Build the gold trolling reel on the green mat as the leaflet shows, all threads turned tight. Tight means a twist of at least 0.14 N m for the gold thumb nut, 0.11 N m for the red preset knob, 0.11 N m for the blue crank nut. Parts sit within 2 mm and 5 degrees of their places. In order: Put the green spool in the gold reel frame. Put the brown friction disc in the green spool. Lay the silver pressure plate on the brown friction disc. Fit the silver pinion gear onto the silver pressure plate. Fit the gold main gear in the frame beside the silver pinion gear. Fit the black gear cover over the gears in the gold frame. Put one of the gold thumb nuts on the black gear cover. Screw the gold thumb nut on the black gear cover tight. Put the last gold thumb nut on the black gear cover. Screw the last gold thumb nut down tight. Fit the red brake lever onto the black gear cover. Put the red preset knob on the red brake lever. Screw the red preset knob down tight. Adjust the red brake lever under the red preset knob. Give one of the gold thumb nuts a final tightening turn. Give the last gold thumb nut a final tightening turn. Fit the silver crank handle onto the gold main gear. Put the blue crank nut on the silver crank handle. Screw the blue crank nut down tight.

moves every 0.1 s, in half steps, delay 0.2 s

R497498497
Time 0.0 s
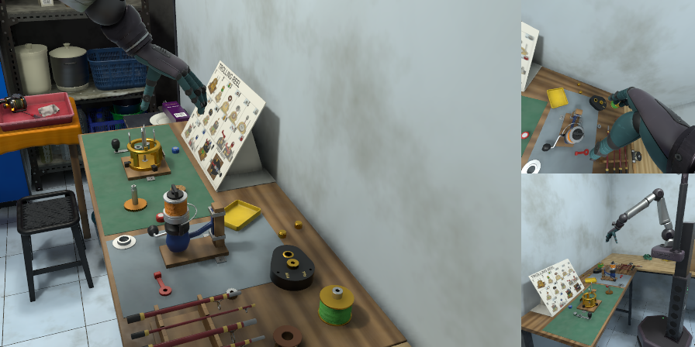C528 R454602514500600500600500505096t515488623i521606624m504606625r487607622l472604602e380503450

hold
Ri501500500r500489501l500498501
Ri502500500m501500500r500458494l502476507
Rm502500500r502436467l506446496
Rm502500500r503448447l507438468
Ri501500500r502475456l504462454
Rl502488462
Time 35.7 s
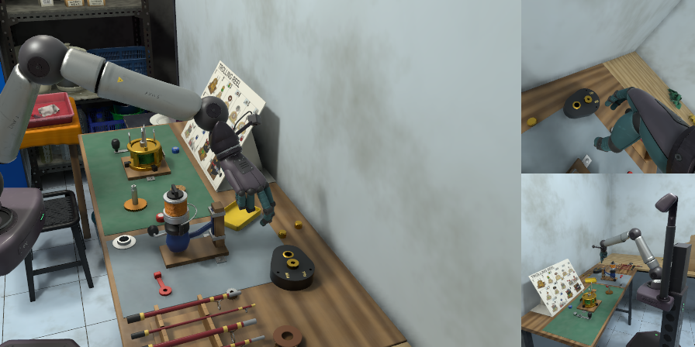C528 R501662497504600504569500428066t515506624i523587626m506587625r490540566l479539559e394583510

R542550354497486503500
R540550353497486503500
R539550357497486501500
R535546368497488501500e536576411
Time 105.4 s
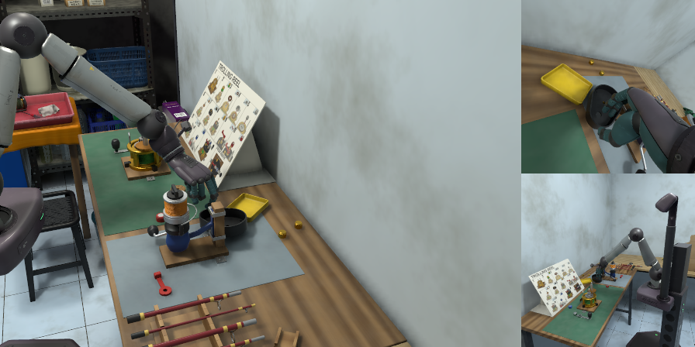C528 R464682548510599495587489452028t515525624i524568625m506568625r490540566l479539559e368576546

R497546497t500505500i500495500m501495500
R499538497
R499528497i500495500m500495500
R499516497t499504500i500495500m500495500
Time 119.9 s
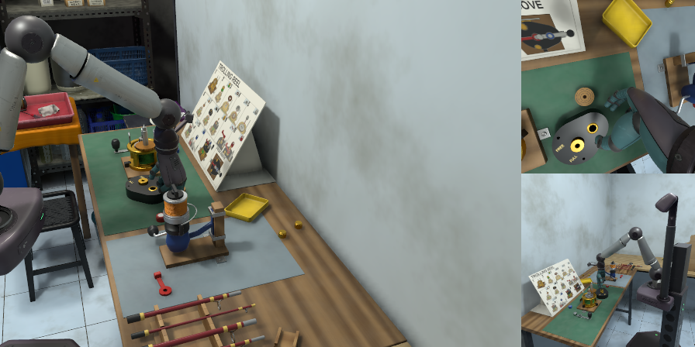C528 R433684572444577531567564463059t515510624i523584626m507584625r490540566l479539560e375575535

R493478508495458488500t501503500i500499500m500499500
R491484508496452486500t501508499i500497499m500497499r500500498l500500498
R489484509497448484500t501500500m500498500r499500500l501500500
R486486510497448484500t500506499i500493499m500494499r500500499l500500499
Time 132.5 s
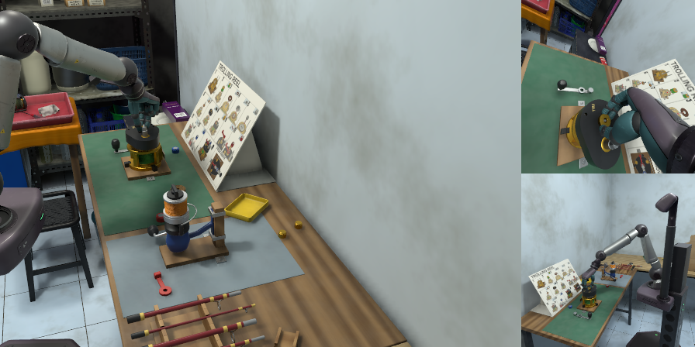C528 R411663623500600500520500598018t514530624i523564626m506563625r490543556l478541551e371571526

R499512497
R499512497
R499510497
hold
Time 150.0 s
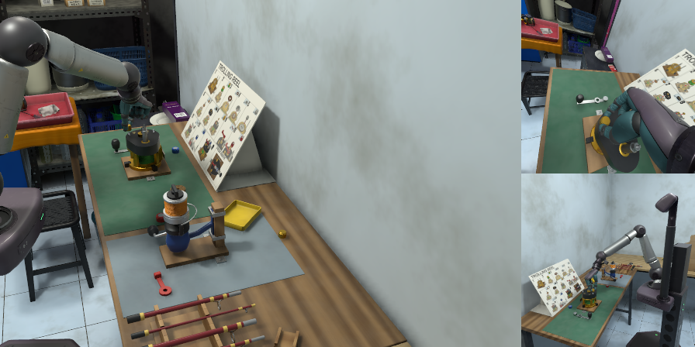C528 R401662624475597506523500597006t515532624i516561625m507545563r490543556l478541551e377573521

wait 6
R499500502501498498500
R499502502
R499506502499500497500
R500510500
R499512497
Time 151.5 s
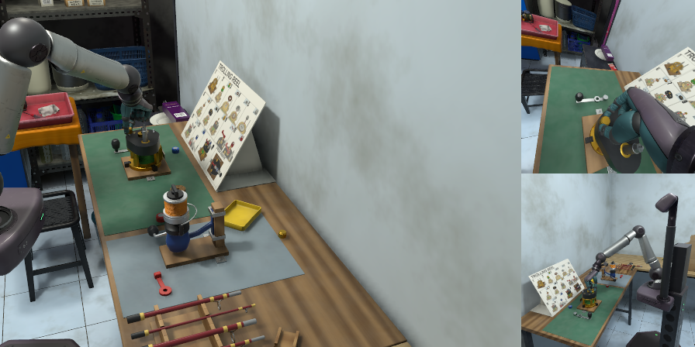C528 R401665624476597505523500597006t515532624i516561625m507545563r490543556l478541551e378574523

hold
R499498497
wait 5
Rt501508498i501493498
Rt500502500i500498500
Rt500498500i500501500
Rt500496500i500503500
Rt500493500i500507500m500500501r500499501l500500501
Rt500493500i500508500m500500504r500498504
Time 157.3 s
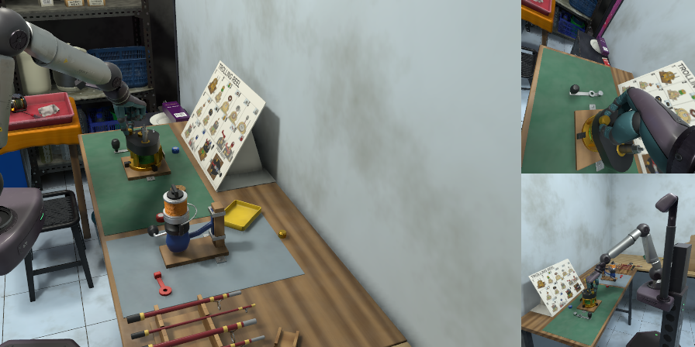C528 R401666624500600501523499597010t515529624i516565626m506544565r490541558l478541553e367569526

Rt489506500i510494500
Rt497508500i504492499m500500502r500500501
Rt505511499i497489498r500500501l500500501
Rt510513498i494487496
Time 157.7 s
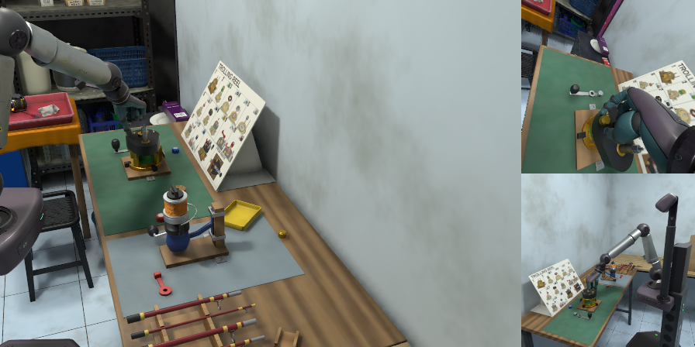C528 R401666624500600501523499597006t501532624i529561626m506544567r490541560l478541555e367569526

Rt511508499i494490497r500500501
Ri495491497m500500501
Rt510507499i495491497
Rt510508498
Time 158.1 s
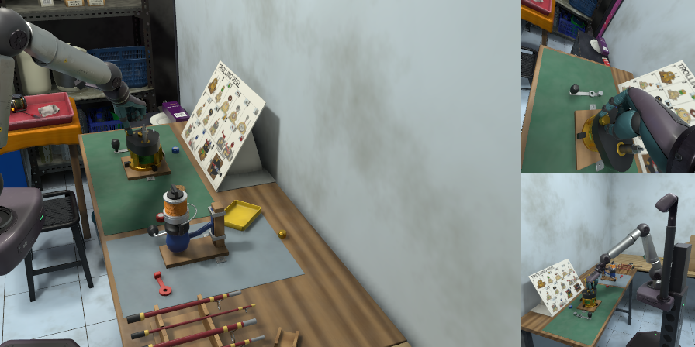C528 R401666624500600501523499597000t505537624i526557626m506544568r490541561l478541556e367569526

Rt511509497i495490496
Rt512510496i495490495l501500501
Ri495489495
Rt510512496i496488496r500500501
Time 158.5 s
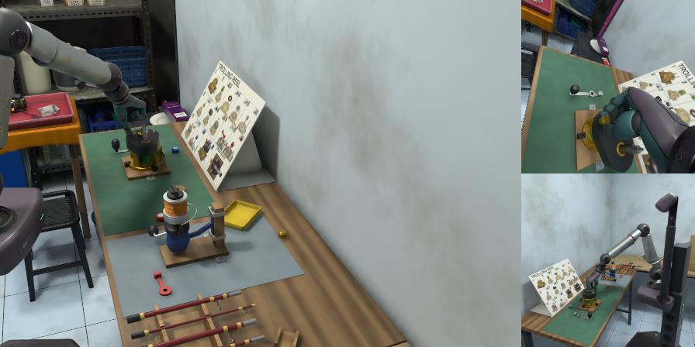C528 R401666624500600501523499597003t508534624i522560627m506544569r490541562l478541556e367569526

hold
Rt504499500i498500500
Rt502497500i499502500
Rt502495500i500504500
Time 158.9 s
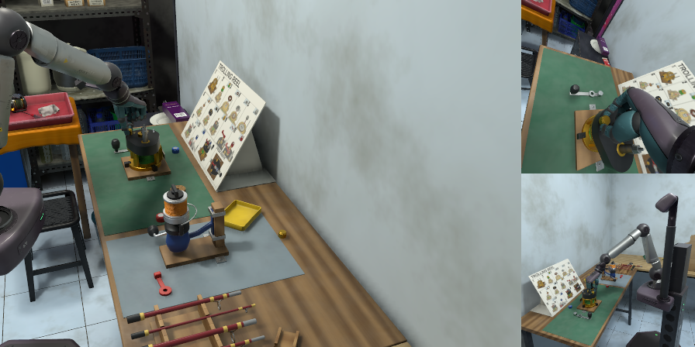C528 R401666624500600501523499597006t515532625i515562627m506544569r490541562l479541557e367569526

Rt498496499i501503499
Rt492499500i507501500
Rt487503500i512497500
Rt486507500i512494500
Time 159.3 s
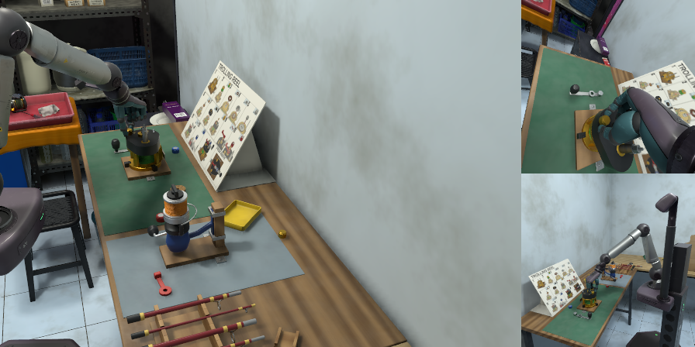C528 R401666624500600501523499597012t515528624i516565626m506544569r490541563l479541557e367569526

Rt493508499i507492499
Rt501510499i499490498
Rt508512498i495488497
Rt510512499i494487497
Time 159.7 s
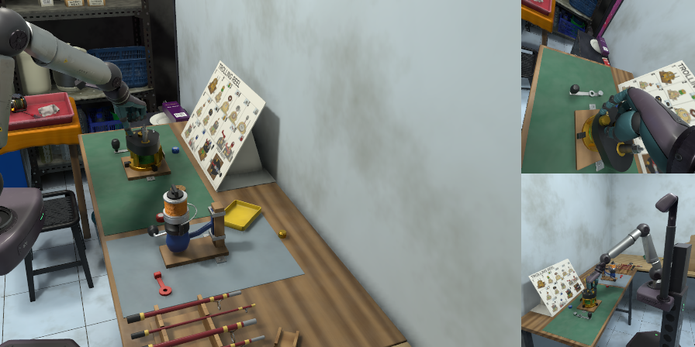C528 R401666624500600501523499597002t502534624i529559626m506544569r490541563l479541557e367569526

Rt510507499i495491497
Rt510507499i495491497
Rt511507498i495491496
Rt511508497i495490496
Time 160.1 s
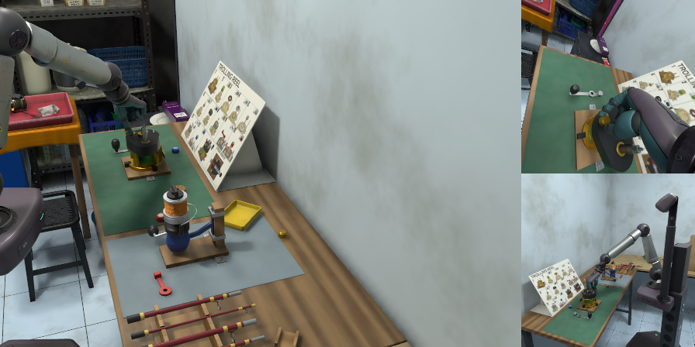C528 R401666624500600501523499597000t505537624i526557627m506544569r490541563l479541557e367569526

Rt512509497i495490496
Rt512510496i495489495
Rt511512496i495488495
Rt510513496i497487496
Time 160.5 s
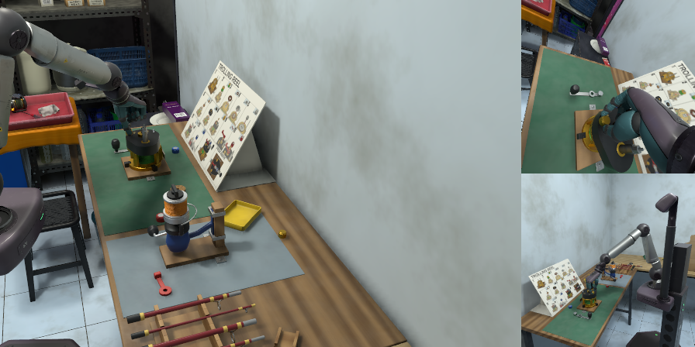C528 R401666624500600501523499597004t509533624i521560627m506544569r490541563l479541557e367569526

hold
Rt503498500i500501500
Rt501495500i499504500
Rt499495500
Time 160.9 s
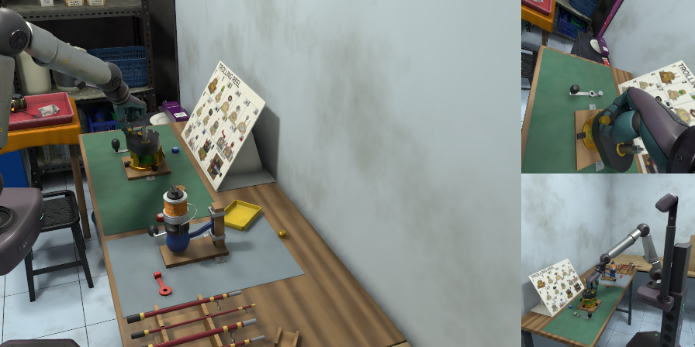C528 R401666624500600501523499597006t516532624i515562627m506544569r490541563l479541557e367569526

Rt494497500i504502500
Rt488501500i510498500
Rt486506500i513495500
Rt490508499i510493499
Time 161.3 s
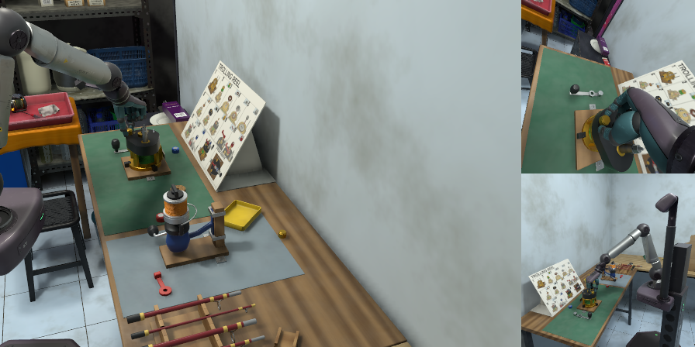C528 R401666624500600501523499597013t513527624i517566627m506544569r490541563l479541557e367569526

Rt498509499i503492498
Rt506511499i497489498
Rt510512499i494487497
Rt511508499i495490497
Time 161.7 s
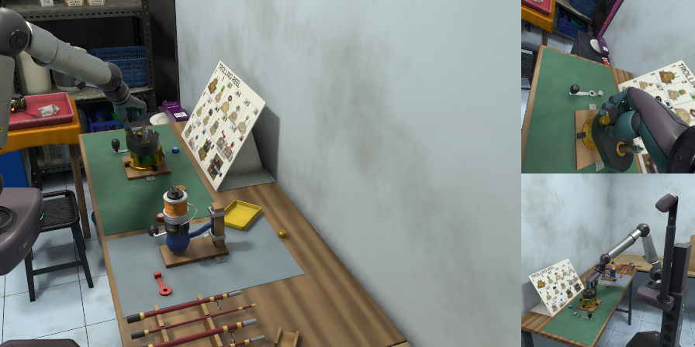C528 R401666624500600501523499597000t502536624i528558626m506544569r490541563l479541557e367569526

Ri495491497
Rt510508498i494491496
Rt511508498
Rt511509497i494490496
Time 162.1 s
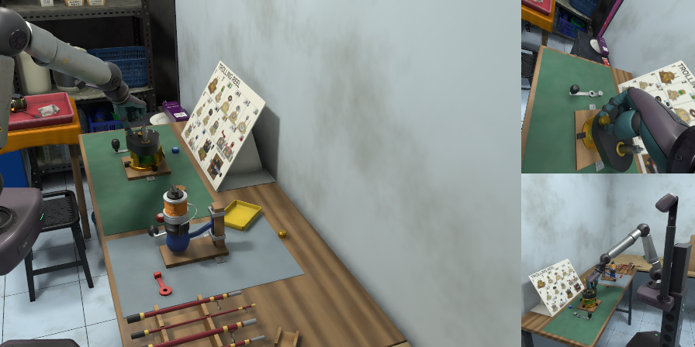C528 R401666624500600501523499597000t505536624i526558627m506544569r490541563l479541557e367569526

Rt512510496
Rt511511496i495488496
Rt511512496
Rt509513496
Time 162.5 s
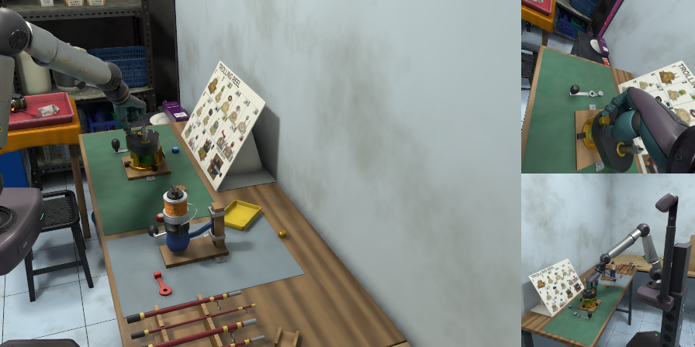C528 R400666624500600501523499597005t510533624i520561627m506544569r490541563l479541557e367569526

Rt504499500i499500500
Rt501496500i499503500
Rt500495499i499504499
Rt496497499i502502499
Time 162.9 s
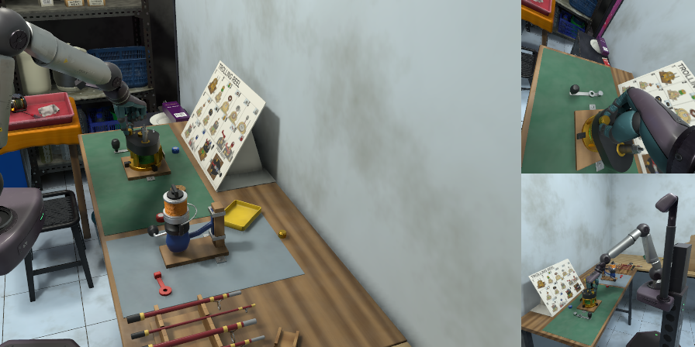C528 R401666624500600501523499597007t516531625i515563627m506544569r490541563l479541557e367569526

Rt491500500i508500500
Rt487504500i513496500
Rt487507500i512494500
Rt494508500i505493499
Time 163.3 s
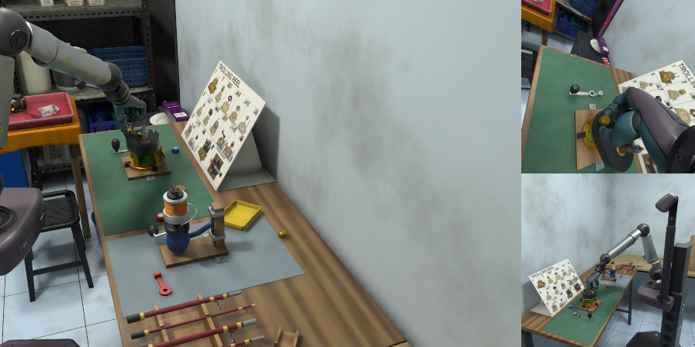C528 R401666624500600501523499597012t510528624i520565627m506544569r490541563l479541557e367569526

Rt503510499i498490498
Rt509512499i494487497
Rt511508499i494490497
Rt510507499
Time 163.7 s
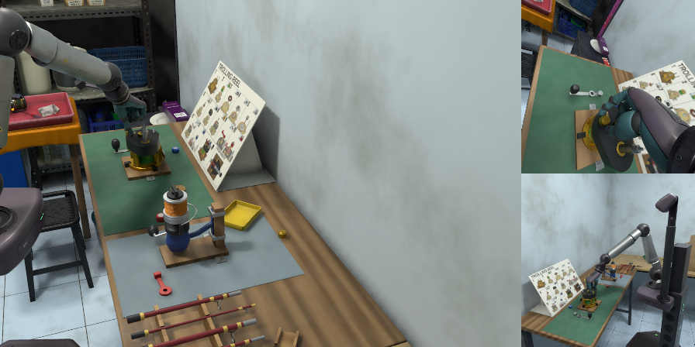C528 R401666624500600501523499597000t503537624i528557626m506544569r490541563l479541557e367569526

Rt510508498
Rt511508498i496490496
Rt511509497i495490496
Rt512509497i495489496
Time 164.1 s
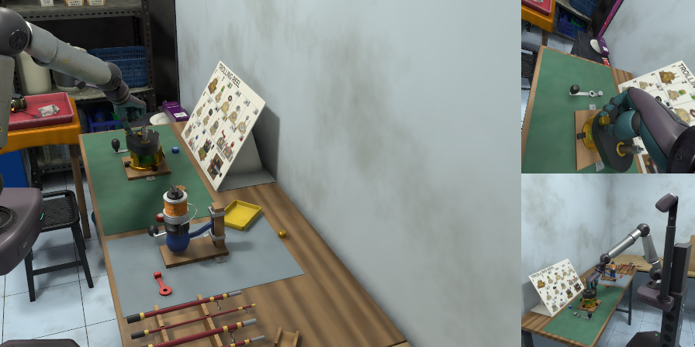C528 R401666624500600501523499597001t505536624i525558627m506544569r490541563l479541557e367569526

Rt512511496i495488495
Ri496487496
Rt509513496
Rt504500500i498500500
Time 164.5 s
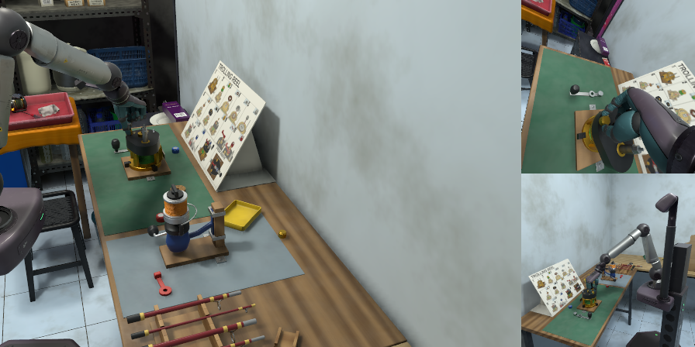C528 R401666624500600501523499597005t511532624i519561627m506544569r490541563l479541557e367569526

Rt502497500i499502500
Rt501495499i499504499
Rt499496499i500503499
Rt494498500i506501500
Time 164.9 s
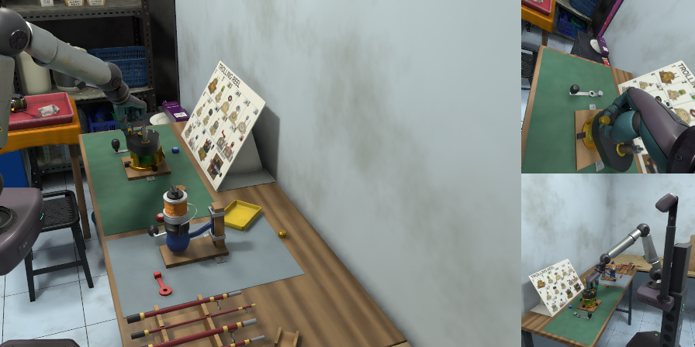C528 R401666624500600501523499597009t516530625i515564627m506544569r490541563l479541557e367569526

Rt488503500i511498500
Rt486506500i513494500
Rt491508500i509493499
Rt499509500i501491499
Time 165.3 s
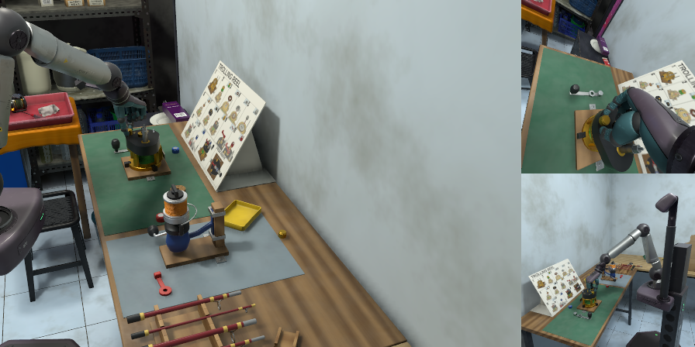C528 R401666624500600501523499597011t507529624i523564627m506544569r490541563l479541557e367569526

Rt507512499i495488497
Rt510512498i493487496
Rt511507499i495490497
Ri496491497
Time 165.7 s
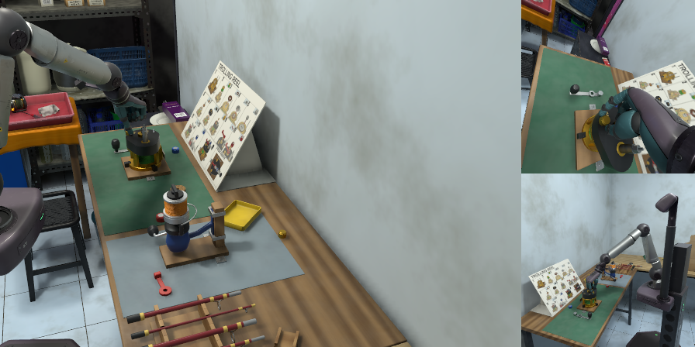C528 R401666624500600501523499597000t503537624i527557626m506544569r490541563l479541557e367569526

Rt511507498i496491496
Rt511508497i495490496
Rt511509497i494490496
Rt511510497i494489496
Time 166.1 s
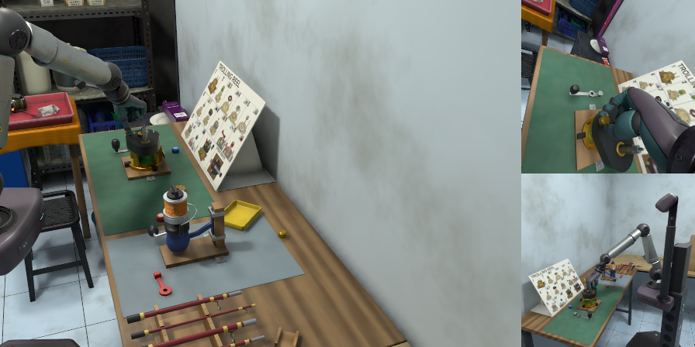C528 R401666624500600501523499597001t506535624i525558626m506544569r490541563l479541557e367569526

Rt511511496i495488496
Rt510513496
Rt509513496
Rt503499500i499501500
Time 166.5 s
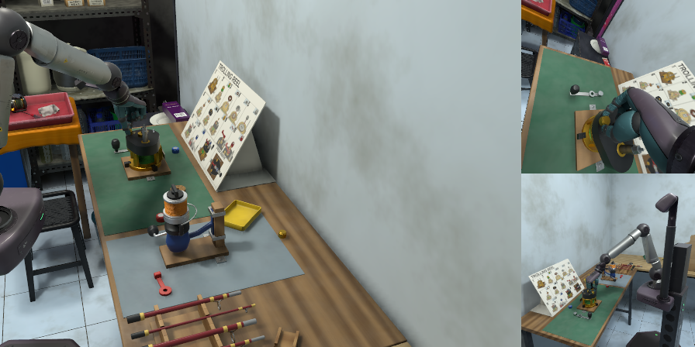C528 R400666624500600501523499597006t512532624i517562627m506544569r490541563l479541557e367569526

Rt502496500i499504500
Rt500495500
Rt496497499i503502499
Rt490500500i509499500
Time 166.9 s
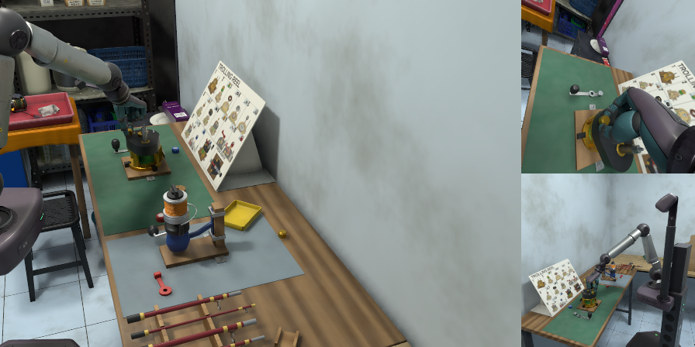C528 R401666624500600501523499597010t516530625i515564627m506544569r490541563l479541557e367569526

Rt486505500i513496500
Rt488507500i511494500
Rt496509500i504492499
Rt504511499i497489498
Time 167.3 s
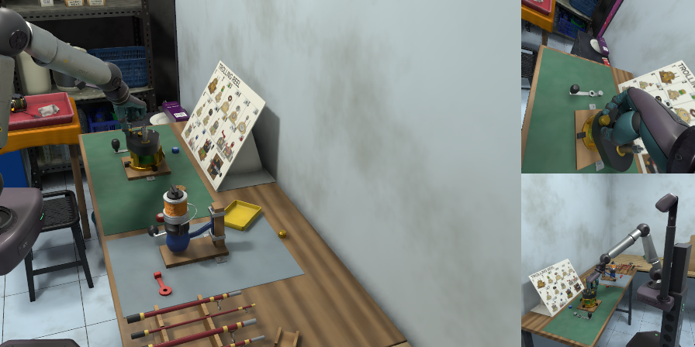C528 R401666624500600501523499597009t505530625i526563627m506544569r490541563l479541557e367569526

Rt510512498i494487496
Rt511508499i494490497
hold
Rt510507498
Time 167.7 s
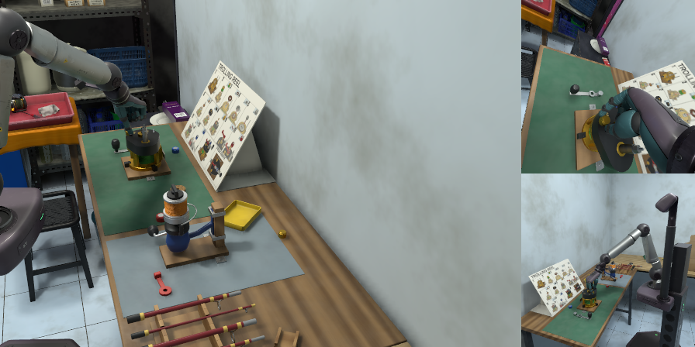C528 R401666624500600501523499597000t504537624i527557626m506544569r490541563l479541557e367569526

R499500497t511508497i496490496
Ri495490496
Rt511510497i494489496
Rt511511497
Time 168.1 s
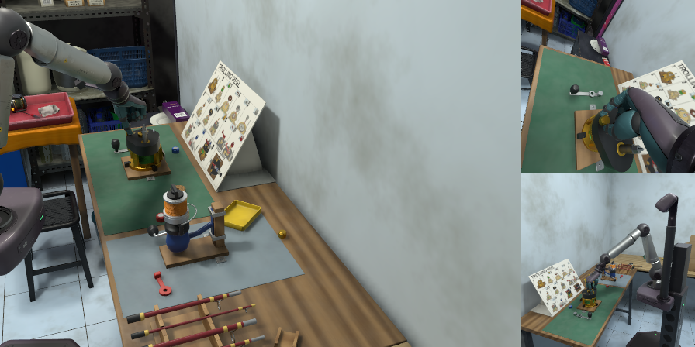C528 R401666624500600501523499597002t506535624i524559627m506544569r490541563l479541557e367569526

Rt511512496i496488496
hold
Rt505500499i497500499
Rt503497500i498503500
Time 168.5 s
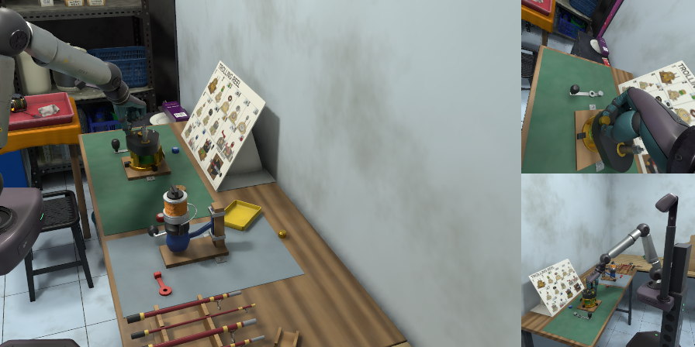C528 R401666624500600501523499597006t512532625i517562627m506544569r490541563l479541557e367569526

Rt502495500i499504500
Rt499496500i502503500
Rt492499500i507500500
Rt487503500i512497500
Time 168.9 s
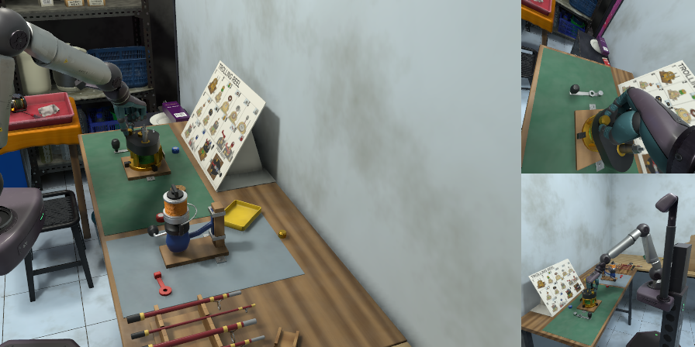C528 R401666624500600501523499597011t516529624i515565627m506544569r490541563l479541557e367569526

Rt486507500i512494500
Rt493508500i507493499
Rt501510499i500491498
Rt508512498i494488496
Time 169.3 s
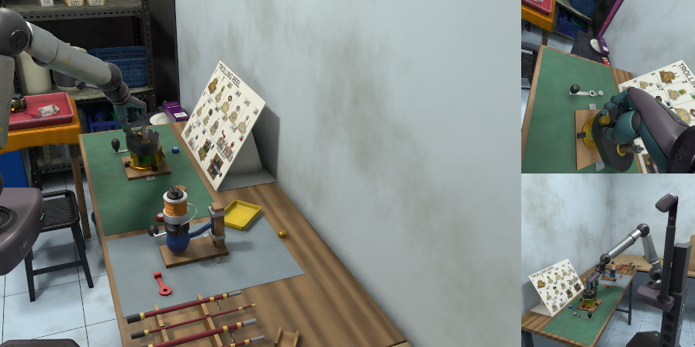C528 R401666624500600501523499597007t502531625i528562627m506544569r490541563l479541557e367569526

Rt510512498i494487496
Rt510507499i495490497
Rt510507499
Rt511508498i495491496
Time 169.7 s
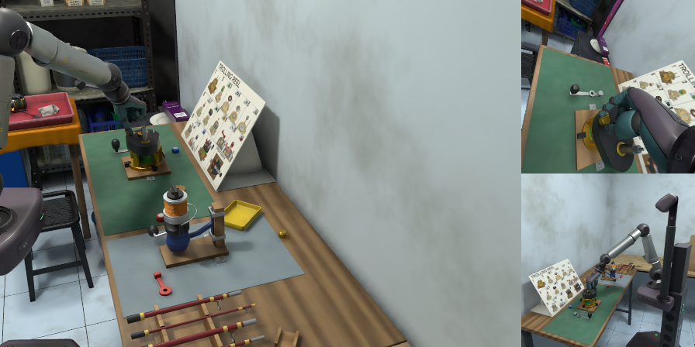C528 R401666624500600501523499597000t504537624i526557626m506544569r490541563l479541557e367569526

Rt511508497i494490496
Rt512509497i494490496
Rt512510496i495489496
Rt511512496i496488496
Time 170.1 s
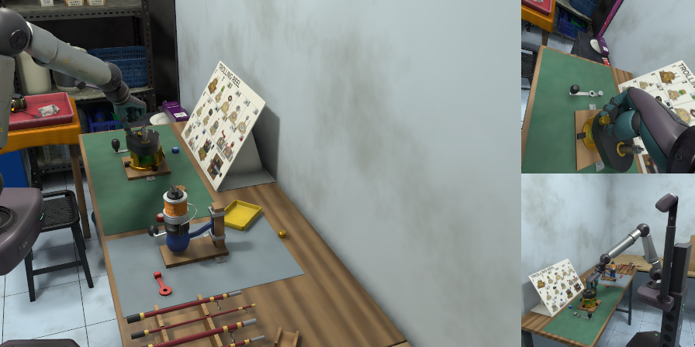C528 R401666624500600501523499597003t507534624i522560627m506544569r490541563l479541557e367569526

hold
Rt507514496
Rt503498500i499501500
Rt502495500i499504500
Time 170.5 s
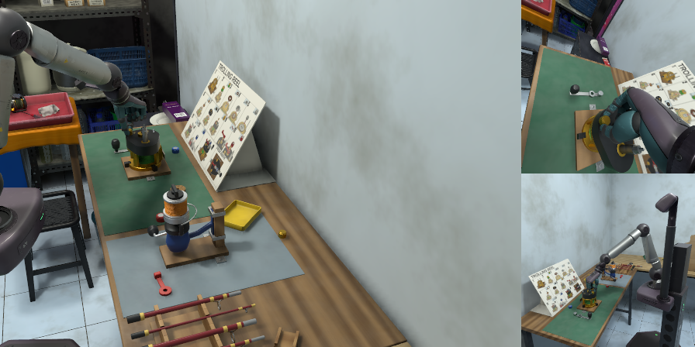C528 R401666624500600501523499597006t514532625i516562627m506544569r490541563l479541557e367569526

Rt500495499
Rt494497499i504502499
Rt488502500i510498500
Rt486506500i513495500
